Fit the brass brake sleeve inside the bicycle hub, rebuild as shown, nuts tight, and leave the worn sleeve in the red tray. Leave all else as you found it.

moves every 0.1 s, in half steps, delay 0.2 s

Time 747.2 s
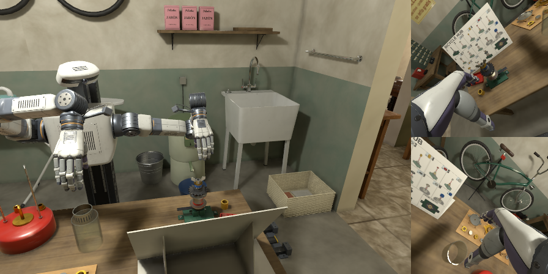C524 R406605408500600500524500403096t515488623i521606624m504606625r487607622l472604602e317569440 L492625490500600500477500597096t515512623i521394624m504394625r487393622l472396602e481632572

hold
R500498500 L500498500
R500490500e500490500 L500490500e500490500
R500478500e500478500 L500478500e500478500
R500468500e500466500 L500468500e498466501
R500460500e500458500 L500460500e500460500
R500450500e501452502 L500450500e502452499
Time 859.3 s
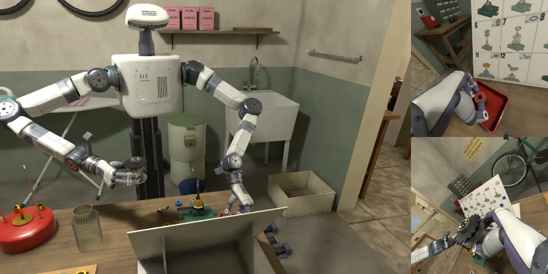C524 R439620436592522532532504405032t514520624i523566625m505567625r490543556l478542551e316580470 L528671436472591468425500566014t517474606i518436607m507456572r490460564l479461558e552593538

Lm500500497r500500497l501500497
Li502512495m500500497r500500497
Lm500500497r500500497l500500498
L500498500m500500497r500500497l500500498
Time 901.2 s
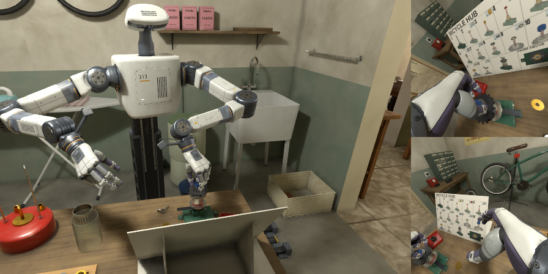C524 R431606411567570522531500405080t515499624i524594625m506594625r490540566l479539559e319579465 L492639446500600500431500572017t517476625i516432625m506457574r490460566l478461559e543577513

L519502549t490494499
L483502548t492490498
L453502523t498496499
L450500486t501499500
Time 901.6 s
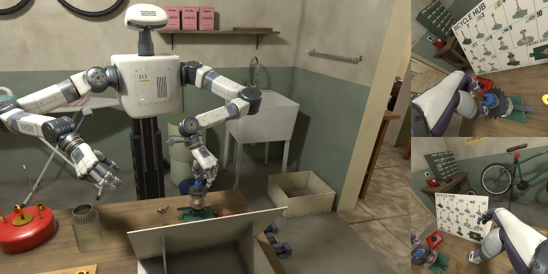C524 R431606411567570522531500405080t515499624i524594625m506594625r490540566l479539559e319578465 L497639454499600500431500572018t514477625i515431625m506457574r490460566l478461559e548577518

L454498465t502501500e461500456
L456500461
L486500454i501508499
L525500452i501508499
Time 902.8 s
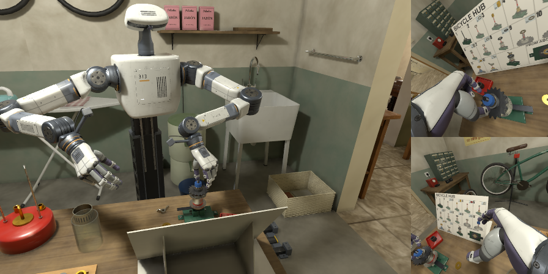C524 R431606411567570522531500405080t515499624i524594625m506594625r490540566l479539559e319578465 L497639454499600500431500572019t515477624i515431625m506456575r490460566l478461559e548577518

L470500477
hold
Li501507499
Li501509499
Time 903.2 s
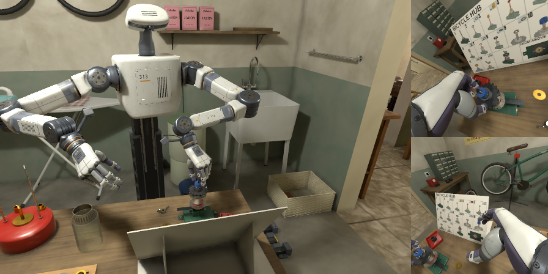C524 R431606410567570522531500405080t515499624i524594625m506594625r490540566l479539559e319579465 L491639453500600500431500572020t514475624i514425626m506457575r490460566l478461559e544578514

Li501510499
L485500493i501511499
L468500483i502511499
L475500468i502512498
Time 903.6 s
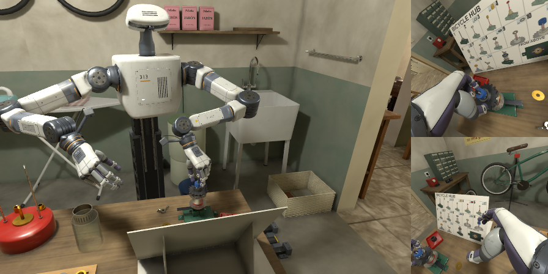C524 R432606411567571522531500405080t515499624i524594625m506594625r490540566l479539559e319579465 L491639453500600500431500572020t514476624i514425626m506457575r490460566l478461559e544578514

L507500453i502513498
L540498461i500506499e510488506
L550500495i499497501e528486524
L546500528i499494501e535490535
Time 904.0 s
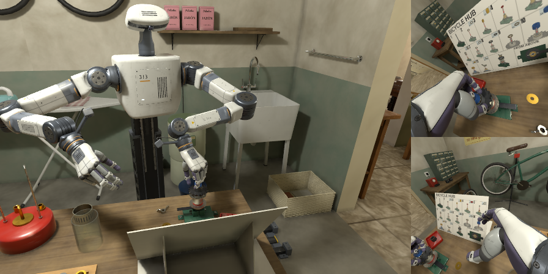C524 R431606411567570522531500405080t515499624i524594625m506594625r490540566l479539559e319579465 L489639446500600500431500572014t515476624i516437624m506457574r490460566l478461559e541578511

L549502539e540492543
L533502546t491497500i500497500e531498538
L500502554e514504520
L466502538t494490499e491510495
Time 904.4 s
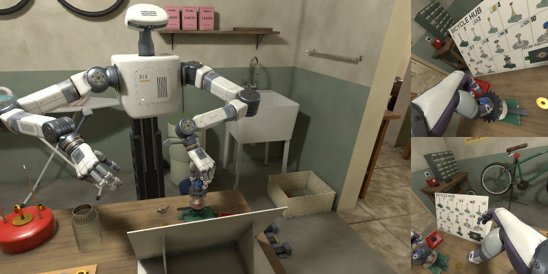C524 R431606411568570522531500405080t515499624i524594625m506594625r490540566l479539559e319579465 L496639450499600500431500572026t522485625i515432625m506456575r490460566l478461559e548577518

L453502504t499498499e473510472
L451500473t501500500e464508459
L450500463e459506456
L469500458
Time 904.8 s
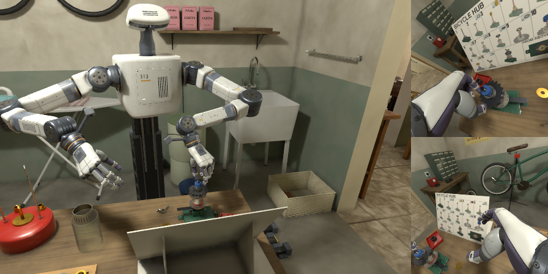C524 R432606411567571522531500405080t515499624i524594625m506594625r490540566l479539559e319579465 L492640455500600500430500572017t513474624i515429625m506456575r490460566l478461559e545578515

L508500451i501508499
L541500464
L549500497i500501500
L546500525
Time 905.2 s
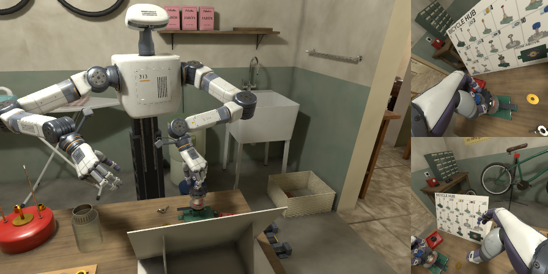C524 R431606411567570522531500405080t515499624i524594625m506594625r490540566l479539559e319578465 L489640446500600500431500572017t515475624i515431625m506457574r490460566l478461559e541578511

L548500536e539488540
L534502544t491496499
L500502554t489490498
L465502539t494491498
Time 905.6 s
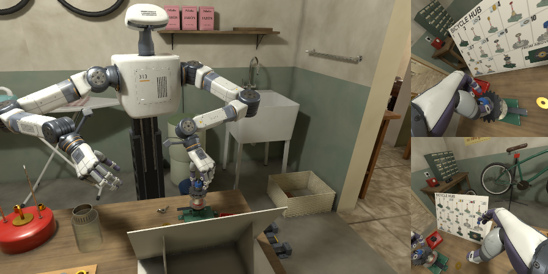C524 R431606411568570522531500405080t515499624i524594625m506594625r490540566l479539559e319579465 L496639450499600500431500572026t521485626i515431625m506457574r490460566l478461559e548577518

L450502505t500498500
L452500471t502501500
L453500462e459504456
L469500458t501501500e468496464
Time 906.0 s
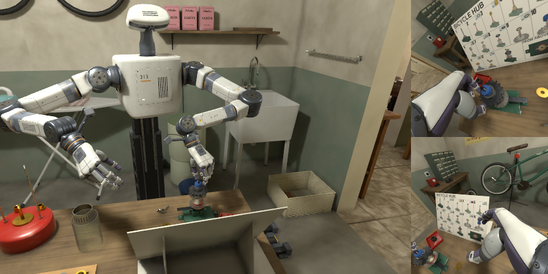C524 R432606411567571522531500405080t515499624i524594625m506594625r490540566l479539559e319579464 L492640455500600500430500572017t513474624i514428626m506457574r490460566l478461559e544579515

L508500451i501508499
L539498463
L549500497i500501500
L544502527i500499500
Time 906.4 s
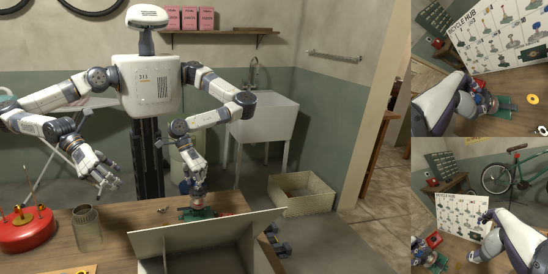C524 R431606411567570522531500405080t515499624i524594625m506594625r490540566l479539559e319579465 L489640446500600500431500572017t514476624i515431625m506457574r490460566l478461559e541578511

L547502538t498499500
L535502547496500502500t492496500e539496547
L504502556488498509500t490490499e531506545
L470502542482498517500t495491499e516516531
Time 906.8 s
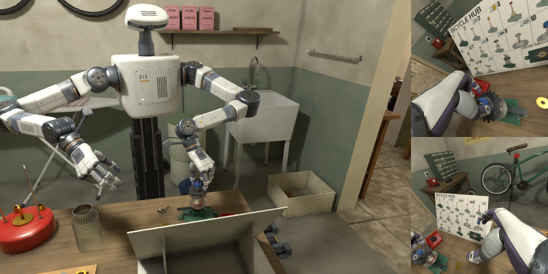C524 R431606411568570522531500405080t515499624i524594625m506594625r490540566l479539559e319579465 L496640450499600500431500572026t520484625i516431625m506457574r490460566l478461559e548578518

L456502506480498521500t500498499
L456502476479498520500t502501500
L455500466479498520500
L473502463478500521500i501505500
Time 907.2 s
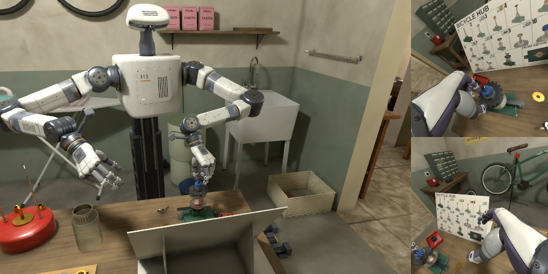C524 R432606411567571522531500405080t515499624i524594625m506594625r490540566l479539559e319578465 L492640455489599488430501571017t513474624i515428625m506457575r490460566l478461559e550581523

L514502454478500521500i500508499e514508527
L546508467478498521500i500504500
L554508500480498521500i500501500
L550508530479498523500
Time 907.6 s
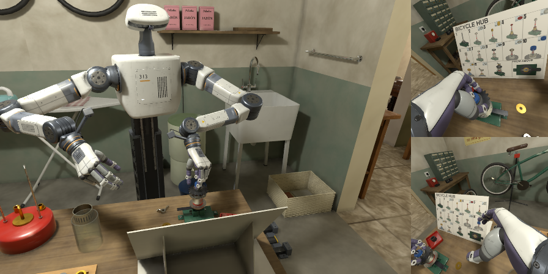C524 R431606411567570522531500405080t515499624i524594625m506594625r490540566l479539559e319578465 L489639447476593474429502570017t515476624i515431625m506457573r490460566l478461559e551584527

L551504543479496520500
L537502551479496520500t493494499
L501502557479496520500t492489499e518518579
L466504540478498522500t496491499
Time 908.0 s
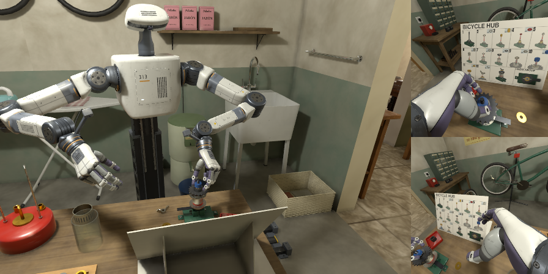C524 R431606411568570522531500405080t515499624i524594625m506594625r490540566l479539559e319578465 L497640451464585461428501569026t519484625i515431625m506457574r490460566l478461559e558586545

L454506503478498521500t500498500
L458504472479498520500t502501500
L459504463479498520500t502502500
L469504455477502523500i501502500e477536491
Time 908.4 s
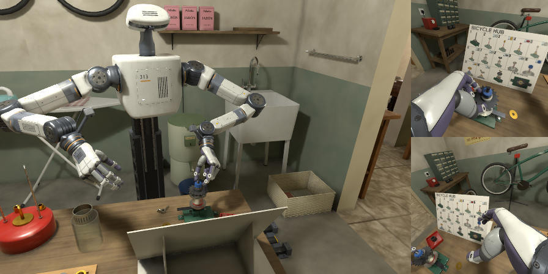C524 R432606411567571522531500405080t515499624i524594625m506594625r490540566l479539559e319579464 L493640456455573449426501567015t514474624i514430625m506457574r490460566l478461559e557593551

L508508449478500521500t500501500i501508499e490522505
L542504465482498517500
L549508500488498512500i500501500
L546506528
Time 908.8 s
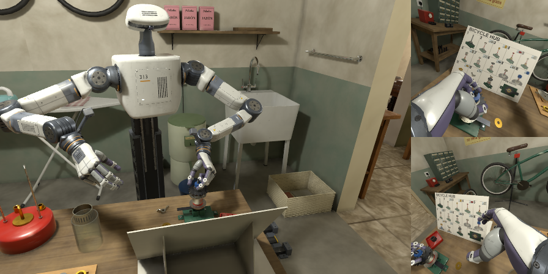C524 R431606411567570522531500405080t515499624i524594625m506594625r490540566l479539559e319579465 L490640447446558439425501566017t515475624i515431625m506457572r490460566l478461559e554598552

L549502539
L538500537t497492499
L513500533t497488499e507490530
L488500523t499492499e502498513
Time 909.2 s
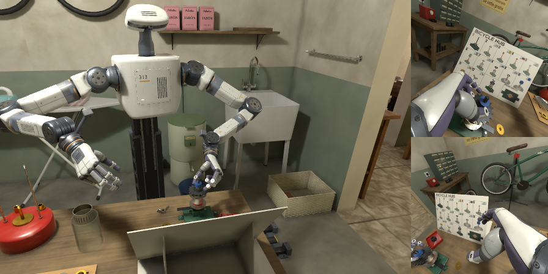C524 R431606411568570522531500405080t515499624i524594625m506594625r490540566l479539559e319579465 L498641452444553436425500566024t516483625i515431625m506457574r490460566l478461559e557596562

L486500512t500499500e500500504
Le499500502
hold
Lt501502500
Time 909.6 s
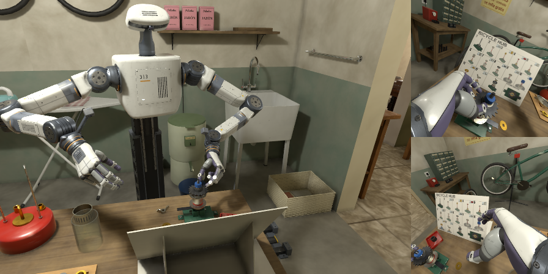C524 R431606411567570522531500405080t515499624i524594625m506594625r490540566l479539559e319578465 L497641456444553436425500566015t514474624i515431625m506457574r490460566l478461559e557596563

hold
hold
hold
hold
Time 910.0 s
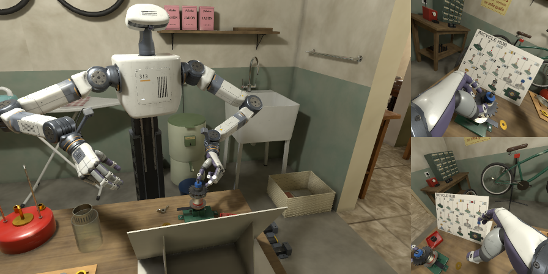C524 R431606411567571522531500405080t515499624i524594625m506594625r490540566l479539559e319578465 L497641456444553436425500566017t515476624i515431625m506457574r490460566l478461559e557596563

hold
L490502494499486502500t500502500i500498500
L482502487499472502500
L473502483500462500500e460556457
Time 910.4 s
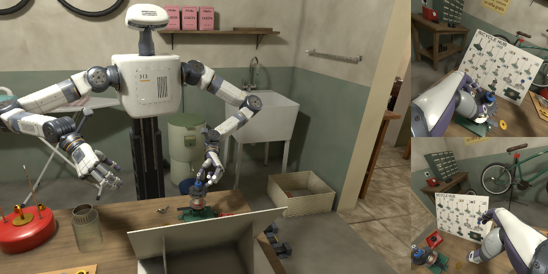C524 R431606411567571522531500405080t515499624i524594625m506594625r490540566l479539559e319578465 L497641455446553435423500564018t515476624i515431625m506457574r490460566l478461559e556597563

L477500484500462500500t500495500i500505500e458552453
L481502489500474500500
L492502493t500495500
Lt500496500i500505500
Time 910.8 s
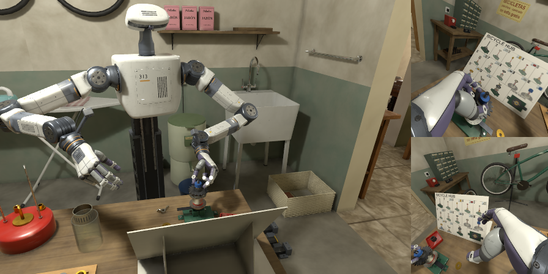C524 R431606411567570522531500405080t515499624i524594625m506594625r490540566l479539559e319579465 L493641452461553424411500545015t515474624i515433626m506457575r490460566l478461559e549607555

Lt500501500i500505500
L501500498i500505500
Lt501490497i501509497m500500499
Lt503470490i504525489m500500497r500500498l501499498
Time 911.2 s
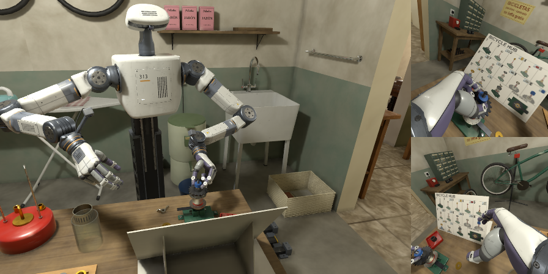C524 R431606411567571522531500405080t515499624i524594625m506594625r490540566l479539559e319578465 L493641452462553424410500544013t515474625i515437626m506457575r490460566l478461559e548607555

Lt506456479i508538478r500500497
Lt506453475i509541474m500500497l501499497
Lm500500497r500500497
Li509542474m500500497r500500497l501500498
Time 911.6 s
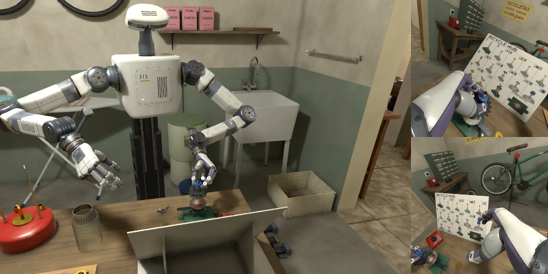C524 R431606411567570522531500405080t515499624i524594625m506594625r490540566l479539559e319578465 L493641452462553424411500545009t515471624i515438625m506456572r490460564l479460557e548607555

Lm500500497l500500498
Lm500500497r500500497l500500498
L503500499500506500500
L505500499500516500500t506456476m500500497r500499497l500499498
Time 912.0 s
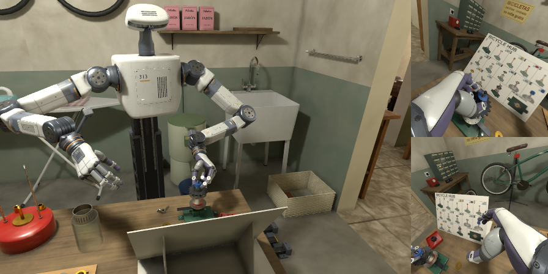C524 R431606411567570522531500405080t515499624i524594625m506594625r490540566l479539559e319578465 L493641452462553424411500545009t515470624i516437625m506456568r490460561l479460555e548607555

L507500497500526500500
L507498497500532500500t506456476m500500497r500499498l500499498
L507498497500534500500
L507498497500534500500
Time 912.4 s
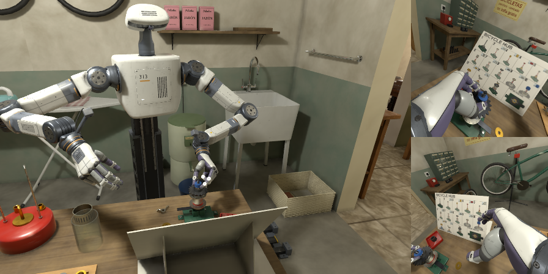C524 R431606411567570522531500405080t515499624i524594625m506594625r490540566l479539559e319578465 L493641452452553430418500557009t516470624i515437625m506456565r490459558l478459552e552603557

L507498497500528500500m500499499r500499499l500499499
L504498498500520500500e518472501
L503498499500516500500
L503498499500514500500r499499499
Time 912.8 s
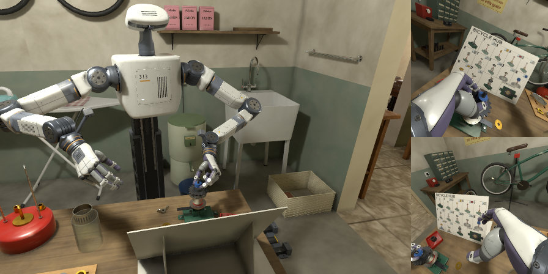C524 R431606411567570522531500405080t515499624i524594625m506594625r490540566l479539559e319579465 L493641452440553440429500570009t516471624i515438625m507455563r490458557l478458551e556597559

L503498499500512500500
L503498499500512500500
L503498499500512500500
L503498499500512500500
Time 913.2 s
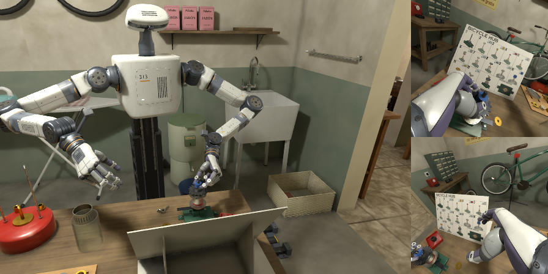C524 R431606411567570522531500405080t515499624i524594625m506594625r490540566l479539559e319579465 L493641451436553444434500575010t517471624i515438625m507455563r489457556l478458551e557595559

L503498499500512500500
L503498499500512500500
L503498499502512501500
L503498499501514503500
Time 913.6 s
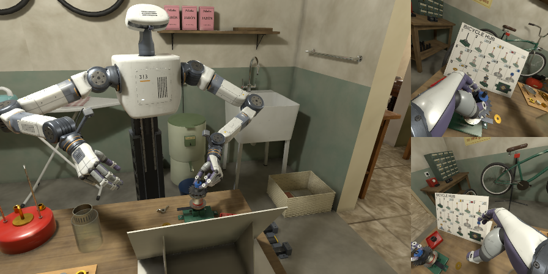C524 R431606411567570522531500405080t515499624i524594625m506594625r490540566l479539559e319579465 L493641451433553448439501579010t517471624i515438625m507455563r489457556l478458551e558593559

L503498499499518502500
L502498497500524500500
L502498497500526500500
L501498498502522501500t502454475i509541475r500499500
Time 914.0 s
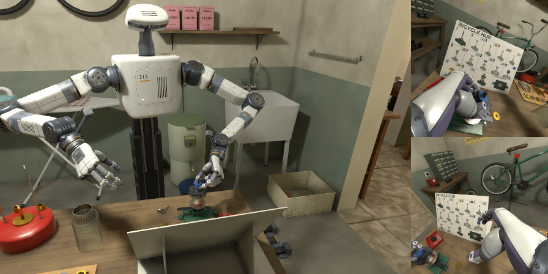C524 R431606411567570522531500405080t515499624i524594625m506594625r490540566l479539559e319579465 L493641451428553455448501585010t518471624i515438624m507455563r489457556l478458551e559591558

L500500500500498500500
hold
hold
hold
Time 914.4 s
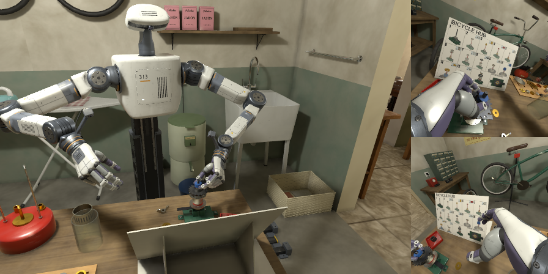C524 R431606411567570522531500405080t515499624i524594625m506594625r490540566l479539559e319579465 L493641451427553457450501586010t518472624i516439624m507455563r490457556l478458551e559590558

hold
L500498500t501459480i507535481
L500496500t499481494i503516494
Lt500501500i500499500
Lt500502500i500497500
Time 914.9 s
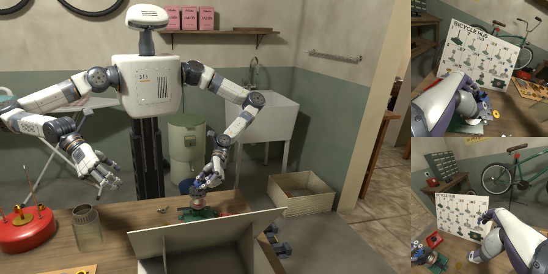C524 R431606411567570522531500405080t515499624i524594625m506594625r490540566l479539559e319579465 L493641451427553457450501586010t518472625i516439624m507455563r490457556l478458551e559590558

L499494502t500504499i500495500
L501490503t499508499i500490501m500502503r500502503l501502502
L502478501t498506499i499489501m500502507r500501503l500501503
L500466500t498503500i500495501m500502507r500502507l501502506
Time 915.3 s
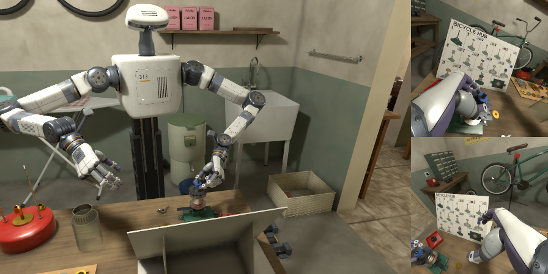C524 R431606411567570522531500405080t515499624i524594625m506594625r490540566l479539559e319579465 L493640451427553458450501587016t518476624i516435624m507455563r490457556l478458551e560589557

L500472500t499499500m500500506l500501504
Lt499498500i500501500m500499505r500500504
Lt499498500r500500502l500500502
Lr500500502
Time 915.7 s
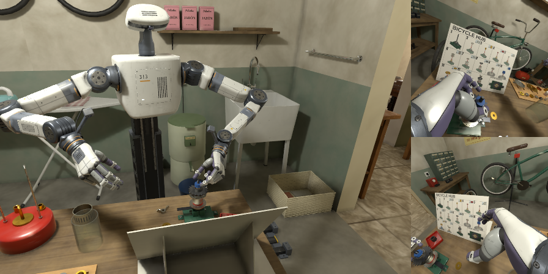C524 R431606411567570522531500405080t515499624i524594625m506594625r490540566l479539559e319579465 L493635451427553458450501587023t516480624i515428625m507457571r490459563l478460557e561586557

hold
Lt500501501i500499501
Lt500508502i500490502
Lt500519502i500479501l501500501
Lt500527499i500472498r500500501
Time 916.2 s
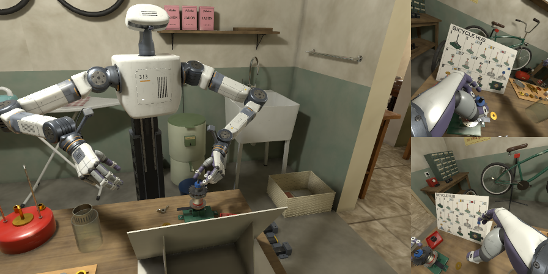C524 R431606411567570522531500405080t515499624i524594625m506594625r490540566l479539559e319579465 L493635451427553458451501587024t515480624i515426626m507456574r490459565l478460558e561586557

Lt500525497i500477497r500501501
Ll500501501
hold
hold
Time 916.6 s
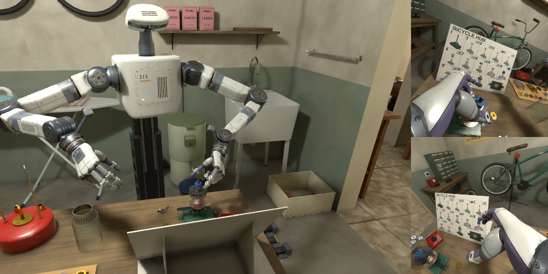C524 R431606411567570522531500405080t515499624i524594625m506594625r490540566l479539559e319579465 L493636451427553458451501587067t515508624i515396624m507456574r490460566l479460559e561586557

hold
L481484489503502490500t500496501i500504501
L458472477509504482500t500489501i500512501e504448428
L433462464511506474500t500486501i500512501e495432389
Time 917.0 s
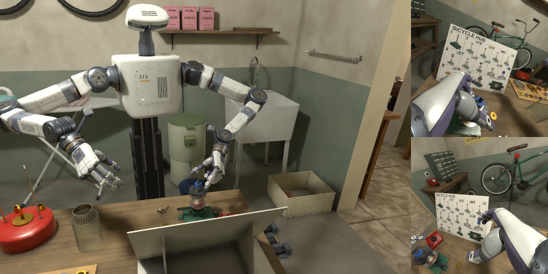C524 R431606411567571522531500405080t515499624i524594625m506594625r490540566l479539559e319579465 L493635451427554458451501587070t515511623i515398625m507456574r490460566l478461560e561585556

L420470458514506469500t500488498i500508499e480428371
L414480457516506465500t500490493i500508490
L414492457517508464500t500488485i500510485
L426516464517508464500t501489485i501510484
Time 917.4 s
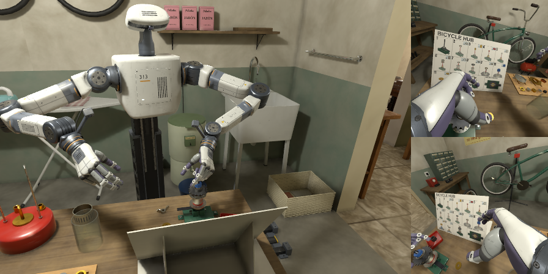C524 R431606411567571522531500405080t515499624i524594625m506594625r490540566l479539559e319579465 L479630444438571466455503589046t515495622i515412624m507456574r490460566l478461560e558572533

L440536471517508464500t501492491i501505493e430464392
L460564481517506464500t500492497i501507498m500500499r500500499l501499499e432484412
L473580486515506464500t500498498i500503498m500500501r500499500l501500500e431500425
L482592491515506464500t500495499i501506497m500500499r500500499l501500499e434516439
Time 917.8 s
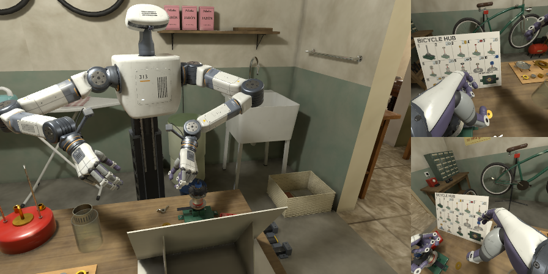C524 R431606411567571522531500405080t515499624i524594625m506594625r490540566l479539559e319579465 L468636438456587478460502592028t516483609i516423610m507456574r490460566l478461560e545565511

L484594492515508464500t502483493i503517491m500500497r500500497l500500498e436538452
L484596492516508465500t500501499i500498500m499500500r500500501l500500501e440568468
L484598492516506465500m500500502r500500501l500500501e437578476
L485598493515506467500m500500502e434574478
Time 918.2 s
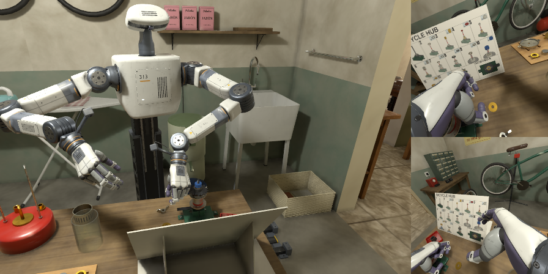C524 R431606411567571522531500405080t515499624i524594625m506594625r490540566l479539559e319578465 L465655437477597489465502594010t517471605i518436604m506456572r490460564l479461558e533572502

L485594493514506466500m500500501e430572484
L489578495510504476500e442556488
L492558498505502484500
L498532499501502494500
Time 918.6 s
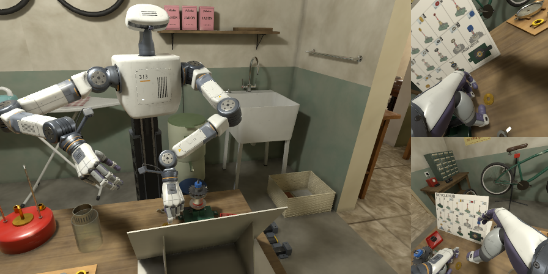C524 R431606411567571522531500405080t515499624i524594625m506594625r490540566l479539559e319579465 L463673436497600499469500595026t516481607i516424608m506457574r490460566l479461560e521586498

hold
L502502501500500500500
hold
L500500500
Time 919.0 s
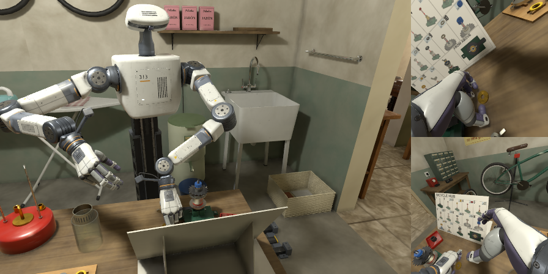C524 R431606411567571522531500405080t515499624i524594625m506594625r490540566l479539559e319579465 L463677436500600500469500595026t516482606i516424608m506457574r490460566l479461560e518588498

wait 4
L499512497
L500522493499498497500t501494500i501506500
L500522496t501488500i501512500
L500512496i501512500
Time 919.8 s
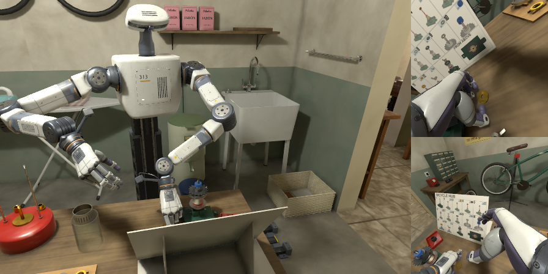C524 R431606411567571522531500405080t515499624i524594625m506594625r490540566l479539559e319579465 L463678436500600500469500595026t516481606i516425608m506457574r490460566l479461560e517590498

L500506500t501494500i501505500
Lt499505499i500502499
L499506502502500501500t500501498i501506497m500500498r500500498l500500498
Lt500498498i501508497m500500497r500500497l501500497
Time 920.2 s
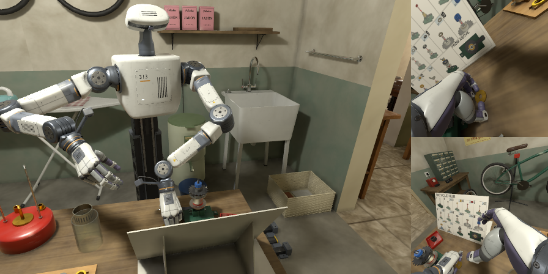C524 R431606411567571522531500405080t515499624i524594625m506594625r490540566l479539559e319579465 L463680435501600500468501595015t517474607i517433608m506457574r490460566l479461560e516590498

Lt500499499i500503499m500500497
Lt501495499i501506499m500500497r500500497l501500497
Lt500494498i501508498m500500497r500500497
L500504500m500500497
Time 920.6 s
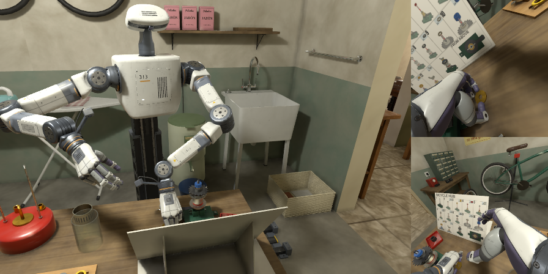C524 R431606411567570522531500405080t515499624i524594625m506594625r490540566l479539559e319579465 L463680435500600500468500595016t517476606i517434607m506457571r490460563l479461557e516590498

Lt500494498i501509497m500500497r500499498l500499498
L500502500t500493497i502510496m500500497r500499498
L500498500
L502484501t500492497i502511496m500499498r500499498l500499499
